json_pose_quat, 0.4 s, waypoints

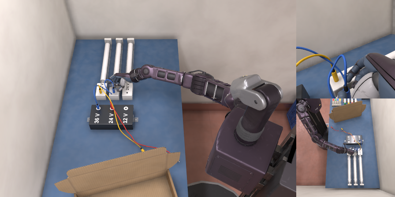R 684 -171 72, 23 77 -59, 97 -26 4, 9, tips 14 24 91, 14 55 92, 5 36 63, -8 34 55, -18 33 50. Base. Camera 74 487 1211, 31 -50 -81, -86 -51 -1
{"arm": {"position": [0.684, -0.171, 0.072], "rotation": [0.260, -0.702, -0.551, -0.369], "gripper": 0.009, "thumb": [0.014, 0.024, 0.091], "index": [0.014, 0.055, 0.092], "middle": [0.005, 0.036, 0.063], "ring": [-0.008, 0.034, 0.055], "little": [-0.018, 0.033, 0.050]}, "base": [0.000, 0.000, 0.000]}

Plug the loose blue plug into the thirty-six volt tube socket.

{"arm": {"position": [0.684, -0.174, 0.071], "rotation": [0.264, -0.702, -0.549, -0.369], "gripper": 0.002, "thumb": [0.014, 0.027, 0.091], "index": [0.015, 0.047, 0.092], "middle": [0.005, 0.036, 0.062]}}
